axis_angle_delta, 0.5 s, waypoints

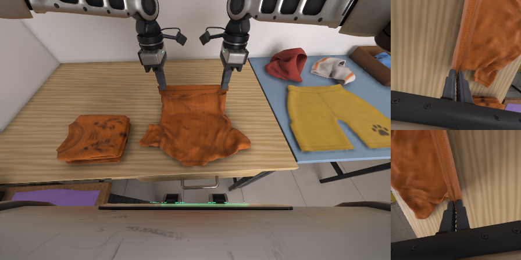R 489 -102 923, -16 5 -99, 99 1 -16, 4. L 488 116 922, -16 -5 -99, -99 0 16, 4. Base. Head 0 58. Camera 109 0 1231, 53 0 -85, 0 -100 0

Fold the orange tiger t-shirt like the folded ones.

right position: 5.7 0.1 -5.6; rotation: 0.17 -0.97 -0.19 0.5; gripper: 0.0
left position: 5.7 0.0 -5.7; rotation: -0.17 -0.98 0.12 0.6; gripper: 0.6
base: 0.0 0.0 0.0
head: 0.0 -0.1
